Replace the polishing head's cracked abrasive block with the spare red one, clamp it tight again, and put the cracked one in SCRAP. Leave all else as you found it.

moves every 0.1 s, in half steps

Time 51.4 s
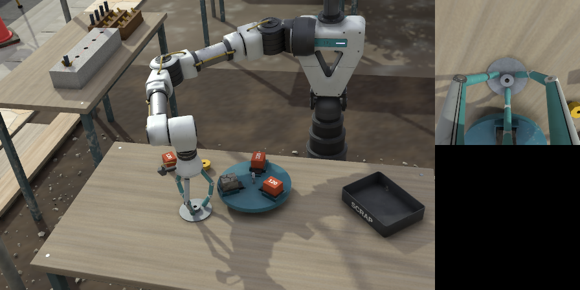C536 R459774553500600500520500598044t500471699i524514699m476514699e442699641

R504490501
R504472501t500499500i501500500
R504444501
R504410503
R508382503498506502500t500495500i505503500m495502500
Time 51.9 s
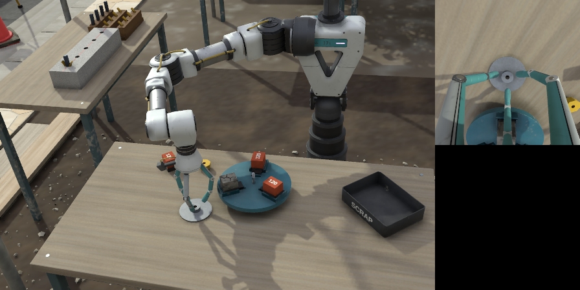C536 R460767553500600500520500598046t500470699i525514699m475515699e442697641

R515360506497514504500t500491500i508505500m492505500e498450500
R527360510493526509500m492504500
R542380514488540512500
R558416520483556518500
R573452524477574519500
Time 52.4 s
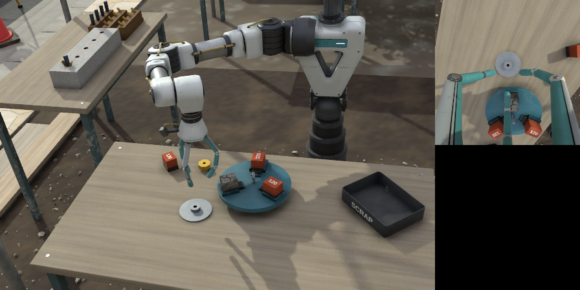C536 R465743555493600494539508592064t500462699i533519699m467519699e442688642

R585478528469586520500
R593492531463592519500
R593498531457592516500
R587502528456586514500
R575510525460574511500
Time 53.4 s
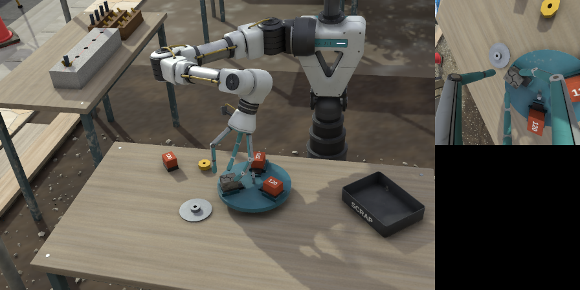C536 R487749562464590474588542522064t500462699i533519699m466519699e444690635

R504556503t500504500i497498500m504498500
Rt500509500i492495500m509495500
R502514500t500511500i490494500m510494500
Rt500511500i490494500m510494500
R502500502t500501500i498499500m503499500
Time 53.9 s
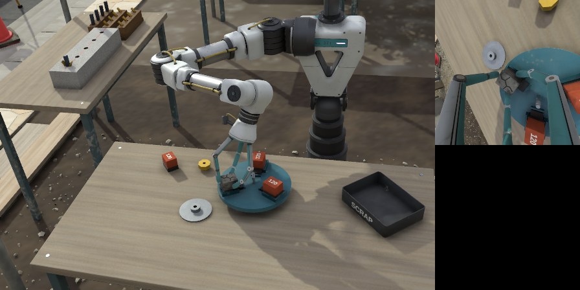C536 R487757562464590475589541521044t500472699i525514699m475514700e444693636

Rt500503499i493497498m507497498
Rt500507498i488494496m512494496
Rt500508498i488493496m513493496
Rm512494496
Ri489495497
hold
Ri488496497m512495497
hold
R504484501
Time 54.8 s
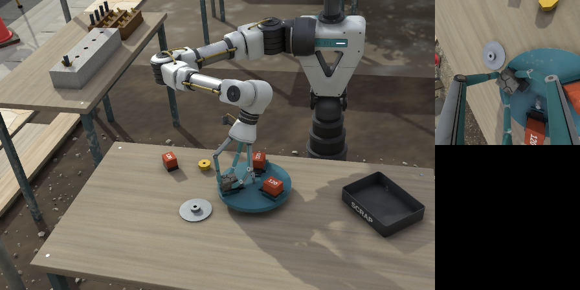C536 R487757562464590475589541521041t500473698i524513698m476512699e444693636

R504466501
R510442499500496500500
R523422497500492500500
R554418489502484498500m513494496
R589426482505474497500i488496497e528468443
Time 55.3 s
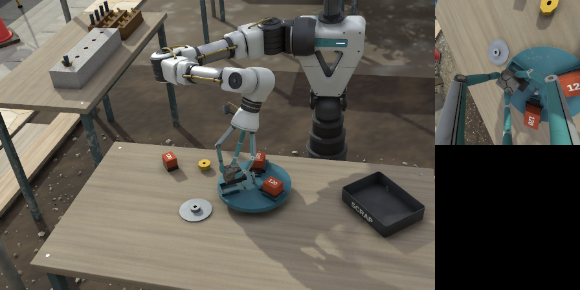C536 R491745561466590473588540526040t500474698i524513698m476513699e445689634

R621444474506464497500
R641464471507456495500
R650482470507452495500
R652490469507452495500
R652496471505452497500i487497497
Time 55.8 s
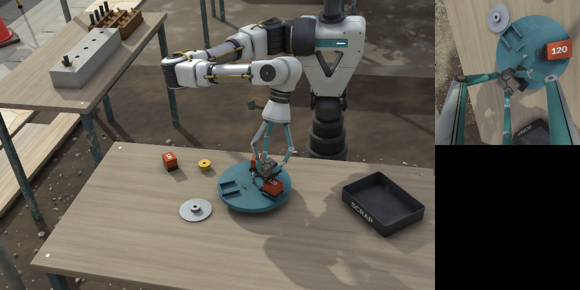C536 R520740554478593470577536553040t500474698i524513698m476513699e456686616

R654496469503452496500e570498419
R653496471501450496500e573498423
R653496471499450496500e577498428
R652498471498450498500e578502432
R652498469496452497500e582502435
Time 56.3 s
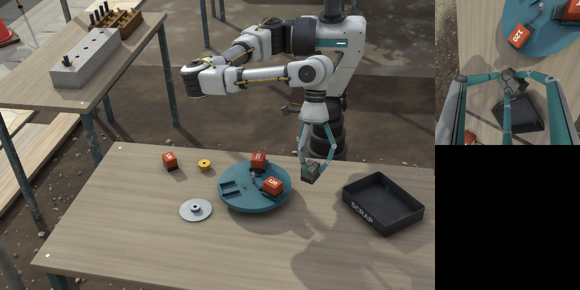C536 R551740548491593465555534576040t500475698i523514699m476513699e472685599

R652498469496452497500m514495496e585502439
R652498471494452497500
R652500469492450499500
R652504471492452499500
R645516472490454501500
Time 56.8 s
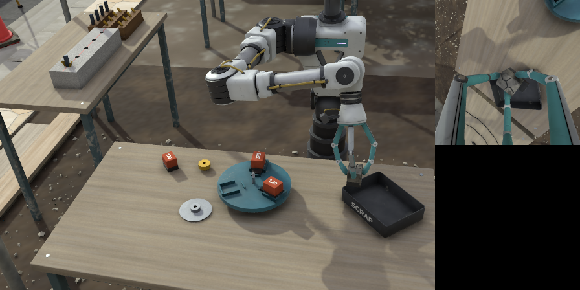C536 R582741541504592461527537589040t500475698i524514699m476513699e491685587

R635532474490458501500
R603544482492466499500
R568550489494478499500
R535540495
Ri487497497
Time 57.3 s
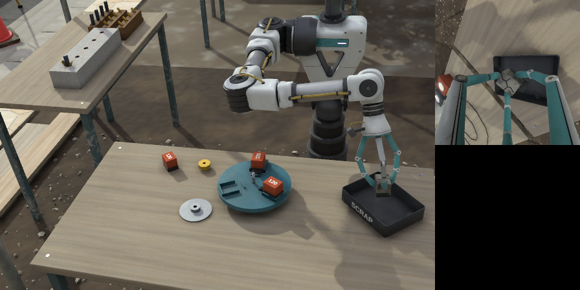C536 R599749538511590458510541591040t500475698i524514699m476513699e504690582

hold
Rt500504499
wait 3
Rm515495496
R502498502
R502500502
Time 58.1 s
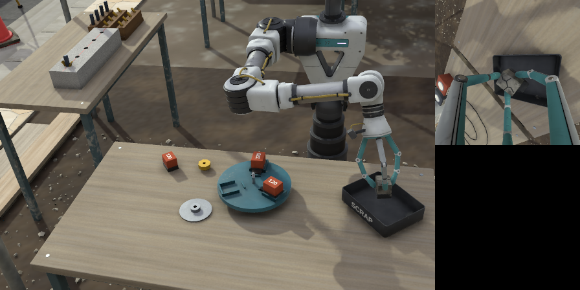C536 R599750538511590458510541591040t500475698i524514699m476514699e504691582

Ri486496497
hold
hold
R504502501504488503500
R504510501507476507500
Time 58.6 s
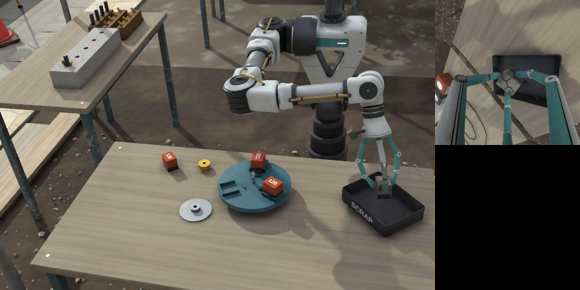C536 R600751538512590459507540591040t500475698i524514699m477514699e504691582

R504526499507470507500
R504544501507472507500t500503499i486497496
R504564501
R504576503
R504572501500496500500
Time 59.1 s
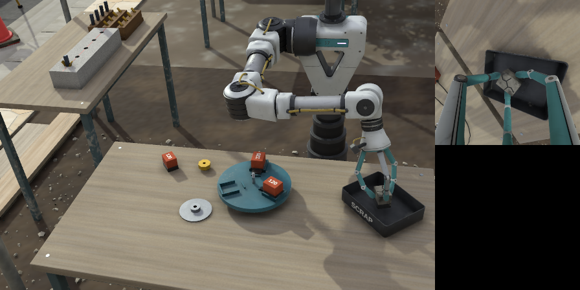C536 R600762538514592464493537593040t500475698i524514699m476514699e503697582

R502560502t500502499i489497497m511496497
R502534500t500501500i496499499m504499499
R502518502t500499500i501500500m499500500
Ri501501500m499501500
Rt500498500i502501500m499501500
R502498502t500497500m498501500
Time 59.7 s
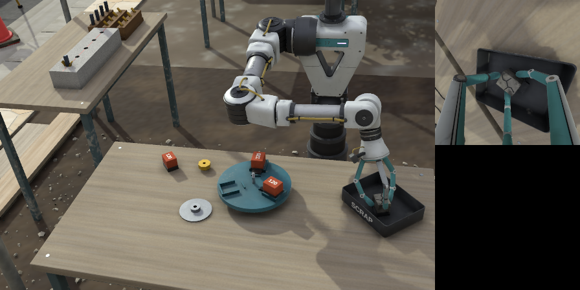C536 R600768538515592464492537593044t500474698i526515699m474515699e503701583

Rt500494500i505503500m495503500
Rt500492501i506503500m494503500
Rt500493501
Rt500495501
hold
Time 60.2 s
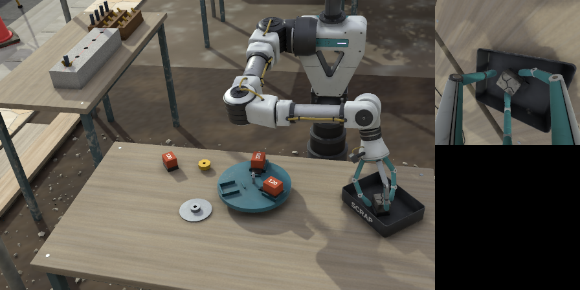C536 R600768538515592464492537593060t500464699i532518699m468518699e503701583

R502486502
R502462502
R502430502
R499400504
R484386514500498502500t500498501i501501501m498501501e486434502
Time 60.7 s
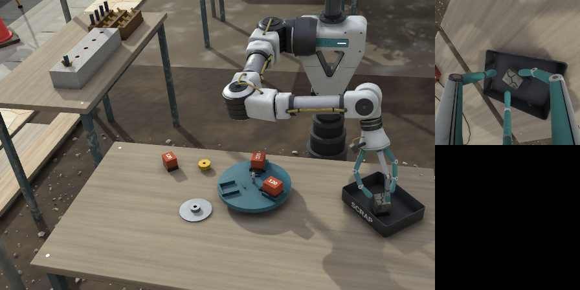C536 R600757538515592464492537592061t500463699i532518699m468518699e502697583

R457386532501496506500
R424406552503494510500m499501500
R395434570502490512500
R378462582504488515500
R367480588504488515500
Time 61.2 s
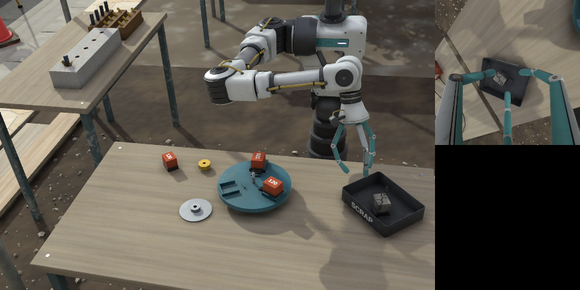C536 R582742550511593465485536592064t500461700i533519700m467519699e490686588

R364492590506488517500
R364496592506488517500
R366498590506486517500
R366498592506486517500
R366498592506486515500e393494614
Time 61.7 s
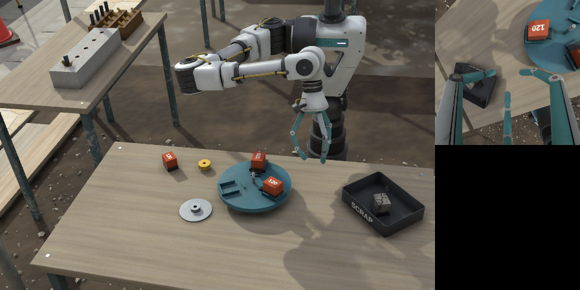C536 R553742567504595469473531591064t500461700i533519700m467519699e467685604

R364498592506488515500
R364498592506488515500
R366498592506488515500
R368498591508488515500
R373498587508488515500
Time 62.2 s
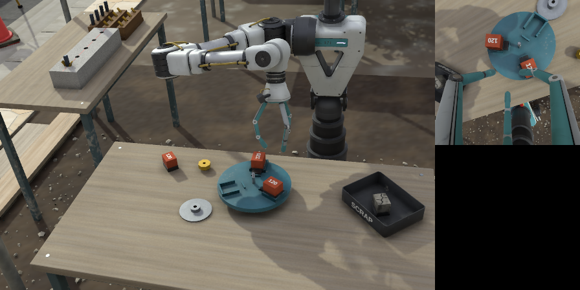C536 R525742585497596472462525589064t500461700i533519700m467519699e446685631

R388498577506488515500
R408498564504490513500
R439496544
R466496524
R488498511
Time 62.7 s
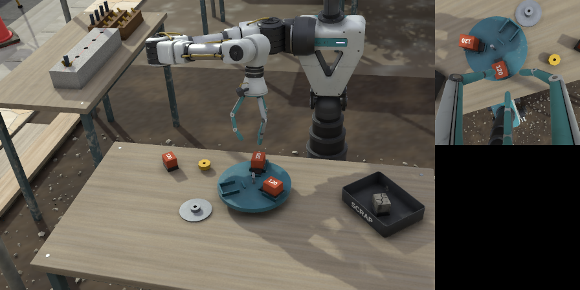C536 R509742596493596474456521587064t500461700i533519700m467519699e438686655

R499498504502500502500
hold
hold
hold
R502498500 B500495500
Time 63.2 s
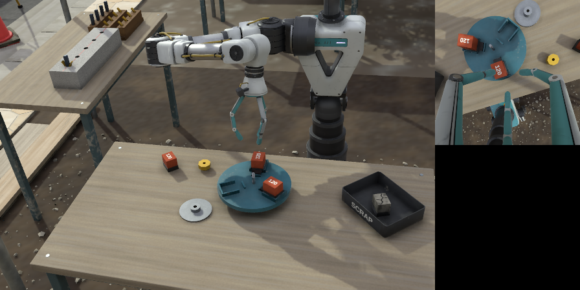C536 R509742596492596474456520588064t500461700i533519700m467519699e438686655

B500485500
B500473500
B500461500
B500452500
B500445500
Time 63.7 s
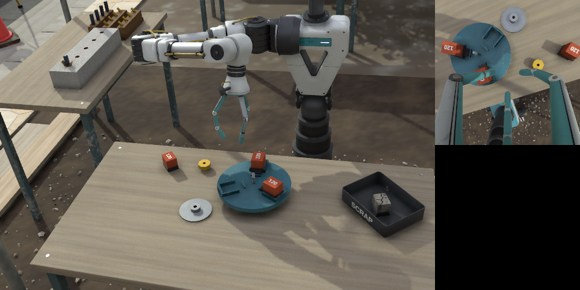C536 R491742600492596474456519588064t500461700i533519700m467519699e423687661

B500441500
B500438499
B499437499
B499437499
B500439500
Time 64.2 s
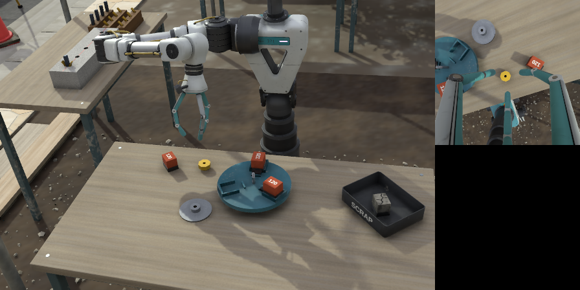C536 R458742609492596474456520588064t500461700i533519700m467519699e391687669

B500444500
B500451500
B500460499
B500470499
B500480500
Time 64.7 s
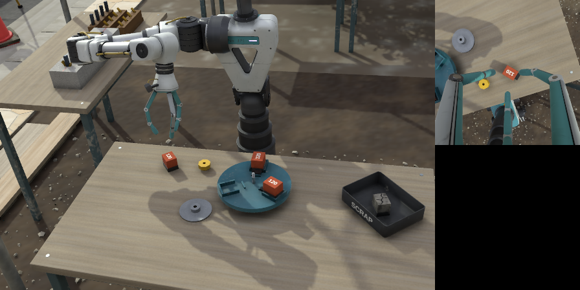C536 R436742614492596474456520588064t500461700i533519700m467519699e368686672

hold
hold
hold
hold
hold
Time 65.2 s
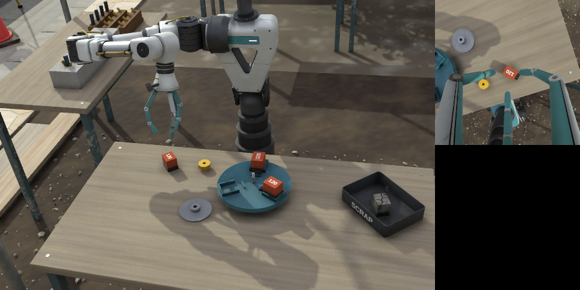C536 R437742614492596474456520588064t500461700i533519700m467519699e366686672

hold
hold
hold
hold
hold
R501520494510500497500
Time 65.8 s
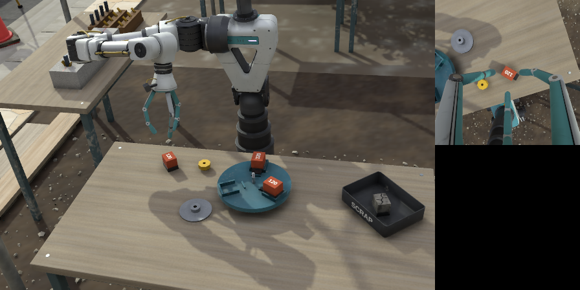C536 R436742614492596474456520588064t500461700i533519700m467519699e365686674

R498546484523500493500
R496578473536500489500
R494598469542500486500
R497602477534500489500
R498596488521500493500
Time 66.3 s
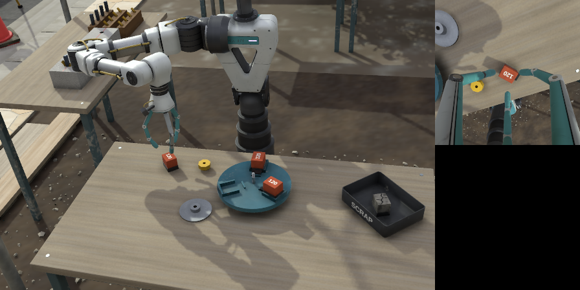C536 R435757611499600496457503590064t500461700i533519700m467519699e367693668

R501582496
R502566500t500504499i497498499m502498500
R502542500500498500500t500509499i492495499m507496500
Rt500512500i489494500m510494500
Rt500511500i490494500m510494500
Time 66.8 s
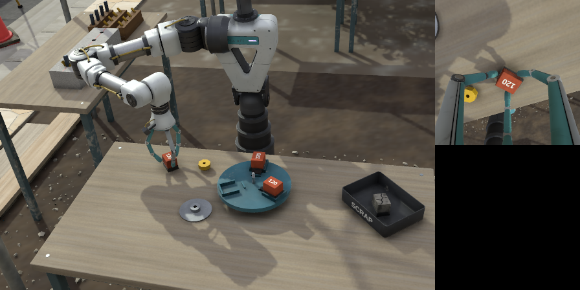C536 R435769610500600500456500590048t500470699i526515699m473516699e367698667

Rt500501500i498499500m503498500
Rt500503499i494497498m507496498
Rt500507497i489494496m512494496
Rt500509497i487493496m513493496
hold
R504498503
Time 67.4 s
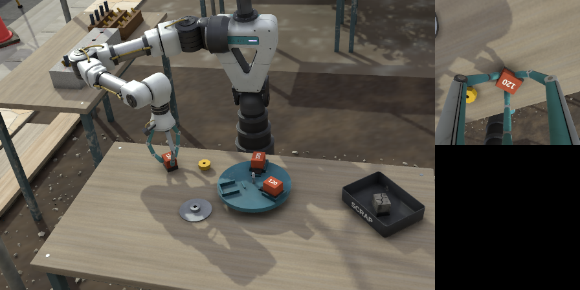C536 R435770610500600500456500590040t500475698i523513699m476513699e367698667

Rt500506499
hold
Rm513494497
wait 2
R500498500
hold
Ri487495497m512495497
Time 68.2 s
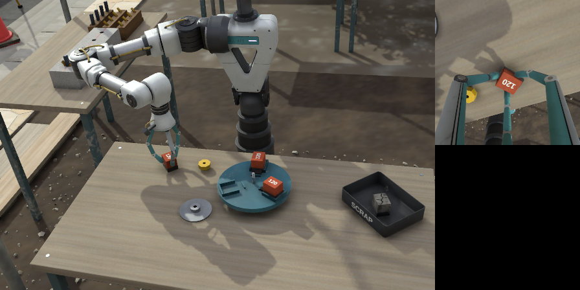C536 R435770610500600500456500590040t500475698i523512699m476513699e367698667

hold
hold
R502474502
R504450501500502500500e497478504
R509412495500506500500e501466490
R520384485500516500500e506458471
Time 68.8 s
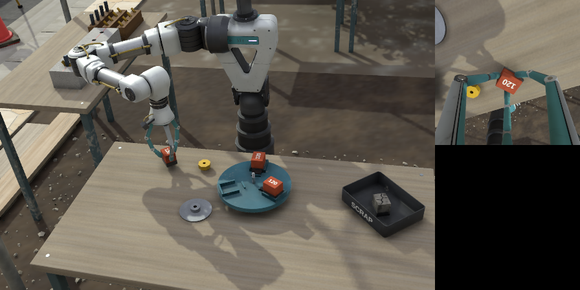C536 R435762610500600500458500591040t500475698i523513699m476513699e367695667

R541378463500538500500
R565386440500560500500i487495496m513496496
R586418421500580500500
R600448409500592500500
R604474403500600500500
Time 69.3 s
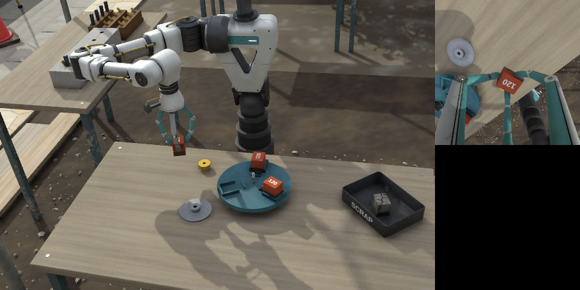C536 R449744596500600500503500600040t500475698i523513699m476513699e375688647

R607488402500604500500e580484378
R607494400500604500500e584484387
R607496400498604502500
R607498400498604502500
R605502400498604500500i486496497
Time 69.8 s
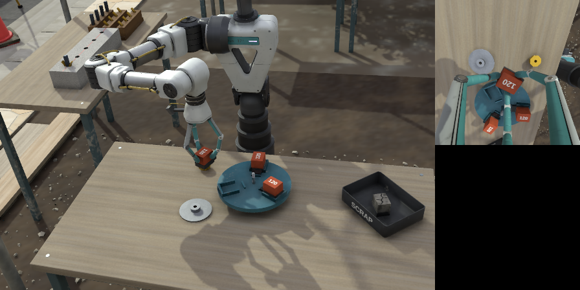C536 R470743576499600501568500573040t500475698i523513699m476513699e394685623

R602512403498600500500
R595524412498592500500
R572538435498570500500
R546546460498546500500
R521536483i486495496m514495497
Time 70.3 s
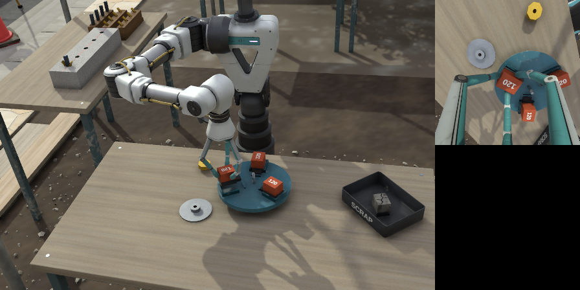C536 R486750562500600501596500530040t500475698i523514699m476513699e411686609

R509520495
hold
hold
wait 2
Rm514496496
Rt500505499
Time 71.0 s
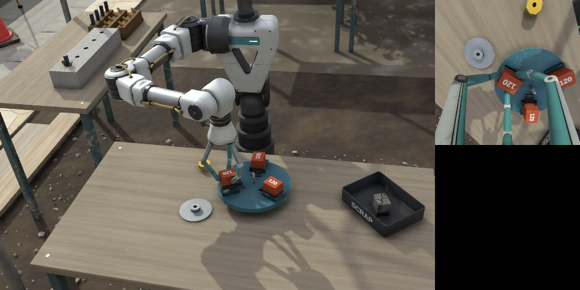C536 R486752561500600500596500528040t500475698i523513699m476514699e411688609

hold
hold
R504506503500502502500
R505516505
R505526505500502502500
R504526503500502502500
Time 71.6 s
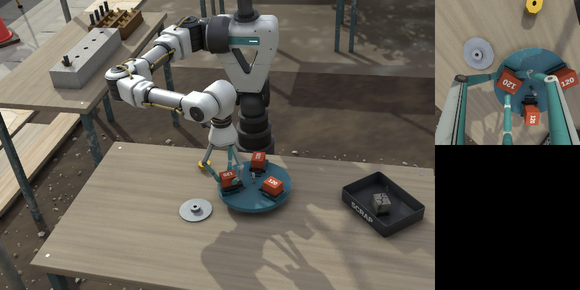C536 R486754561499600500596501527040t500475698i523513699m476514699e412689609

R502520502
R502510502
Rm514495496
hold
Ri485495496
hold
Rt500502499i492497498m507498498
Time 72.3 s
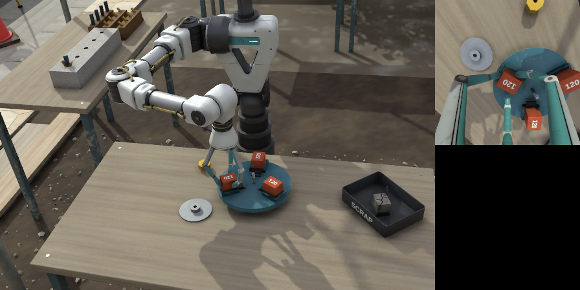C536 R486757562499600500596501526040t500476698i523514699m476514699e412690609

Rt500501500i500500501m501500500
R502498500t500499500i501500500m499500500
Rt500498500i501501500m499501500
R504488501t500497500i502501499m499501500
R504468503t500497500i502502500m498501500
R500446502498494500500t500499500i501501500m499501500
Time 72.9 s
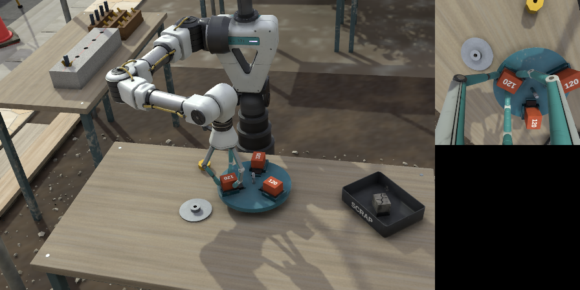C536 R486756561499600500596501526046t500472698i526515699m474515699e412690609

R492434501494486501500t500498500
R478438501488468502500t500498501i501500500
R462454501481448503500
R446472498477430507500t500498501
R436486497472416510500
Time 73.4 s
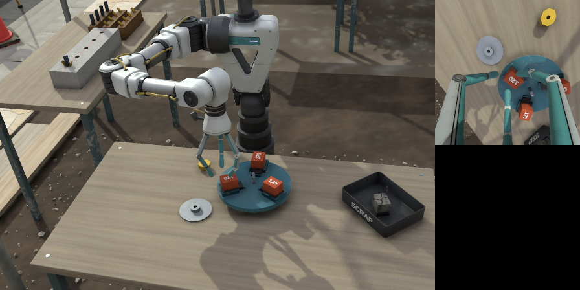C536 R481745561499600491587506549049t500469699i527516699m473516699e406684613

R432494497470410514500
R430498498467406520500e419494572
R430502498468408524500
R432506499468412528500
R440524498472422526500
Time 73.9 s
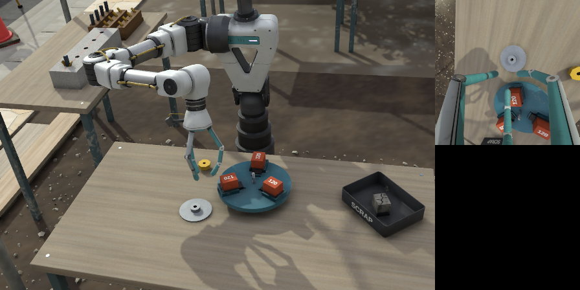C536 R467745558499595468541529587050t500469700i527516699m473516699e391683626

R452550497477438523500
R466570499483456518500
R482576499490474513500
R494560501
R500536502
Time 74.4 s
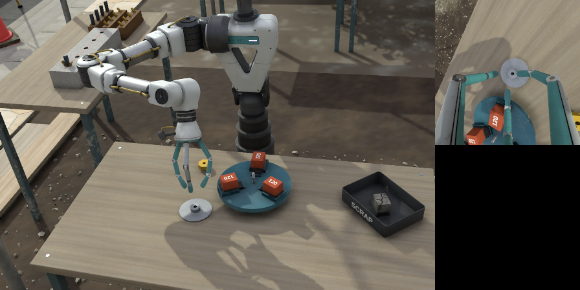C536 R459757557500590457509542590050t500469700i527516699m473516699e384689633

hold
hold
hold
hold
R503500492516500500500
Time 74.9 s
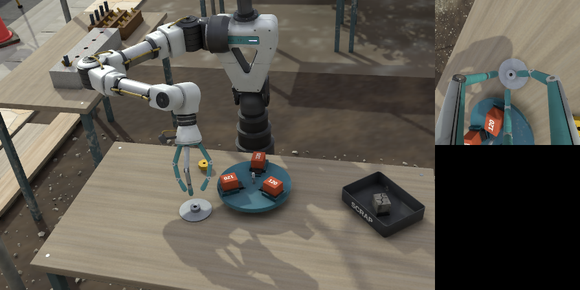C536 R459759557500591457508542590050t500469700i527516699m473516699e384690634

R502504482535500499500
R502512468557500500500
R503522462567500499500
R504540470559500498500
R505556480543500498500
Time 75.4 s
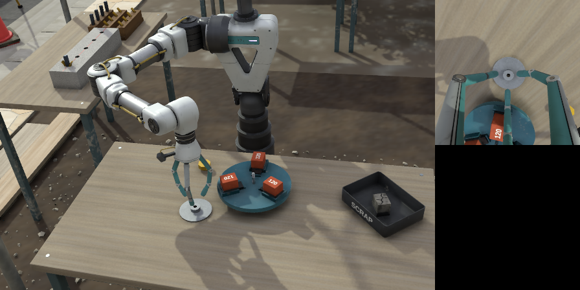C536 R459765553500600493508507599050t500469700i527516699m473516699e395691622

R503564492522500499500
R502562498t500503500i498499500m502499500
R500542500t500508500i493496500m507496500
R502522502t500512500i490494500m510494500
Rt500512500i490494500m510494500
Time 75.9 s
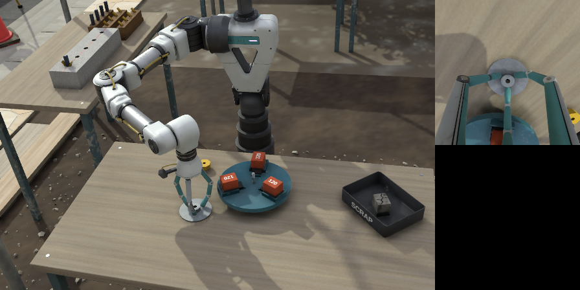C536 R459774553500600500508500600031t500479700i520511699m481511699e399697618

Rt500502500i495497500m505497500
R502498500t500504498i494497498m505497498
Rt500511495i485492494m514492494
Rt500519493i477487490m522487490
Ri477487490m523486490
Rt500516495
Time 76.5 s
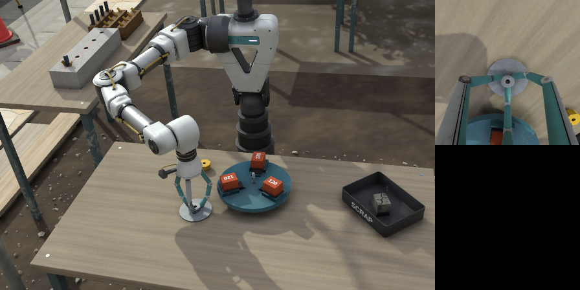C536 R459775553500600500508500600025t500483698i517509699m483511698e399697618

hold
R504484501i477489491
R502464502
R504438503e498468498
R502418502
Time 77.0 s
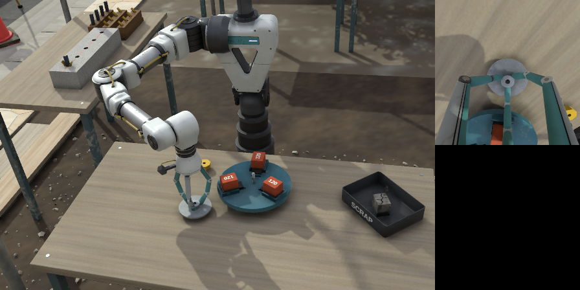C536 R459769553500600500508500600025t500483698i517509698m483510699e399695618

R508394503500496500500
R516372504500490500500
R537368511500474500500
R564388521502456500500
R593422527502434500500
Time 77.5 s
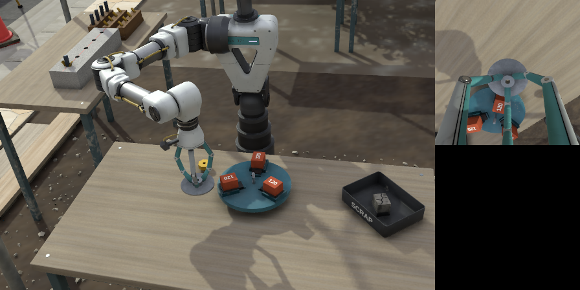C536 R465747555500600500493500600025t500483698i517509698m483510699e400684617

R616456534502416502500
R634478539500404500500
R644490542500398500500i477490491
R644498542500396500500
R640504542500398500500
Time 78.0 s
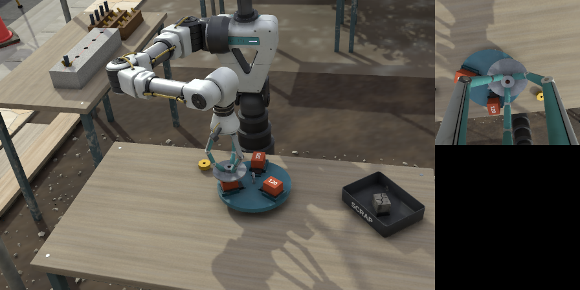C536 R491744562500600500432500574025t500483698i516510698m483510699e414682608

R622512537500412500500
R595522529500432498500t500515495m524488490
R560522518500456498500
R531516510
hold
